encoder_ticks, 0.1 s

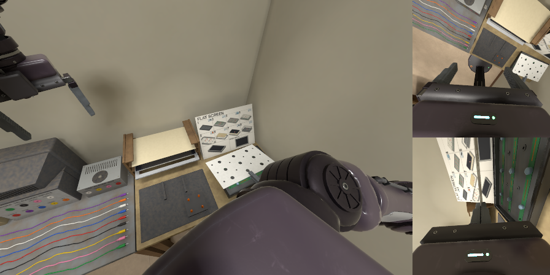R joints -64 45 -17 94 65 17 -27, 209 -472 138, 93 -28 -22, -20 10 -97, 1. L joints 148 -6 -135 67 -77 71 146, 512 24 604, 0 0 -100, 0 -100 0, 110. Torso joints 921. Base. Head -43 47. Camera 112 -57 805, 50 -46 -73, -68 -73 0
1320,2563,1856,3122,2792,2245,1746,1,3732,1982,514,2813,1176,2857,3714,110,921,0,0,2048,1561,2583

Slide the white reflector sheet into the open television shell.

1341,2555,1880,3022,2766,2272,1823,0,3732,1983,514,2814,1176,2857,3714,110,921,0,0,2048,1562,2583
